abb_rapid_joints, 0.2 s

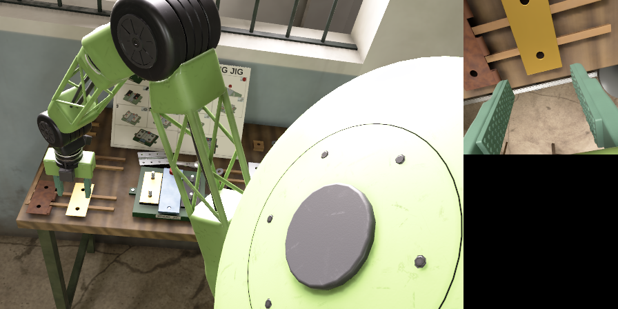R joints -14 23 124 0 33 52, 647 145 81, 0 0 -100, -62 -79 0, 59. Torso joints 539. Base. Camera -124 412 1003, 50 -54 -68, -62 -77 15
MoveAbsJ [-13.9,23.3,123.9,-0.1,32.6,52.0], vmax, fine, tool0;
g_MoveTo 59.0;
Set_torso [538.6];
Set_base [0.0,0.0,0.0];

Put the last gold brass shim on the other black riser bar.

MoveAbsJ [-13.1,24.4,123.6,-0.1,31.8,51.2], vmax, fine, tool0;
g_MoveTo 63.0;
Set_base [0.0,0.1,0.0];
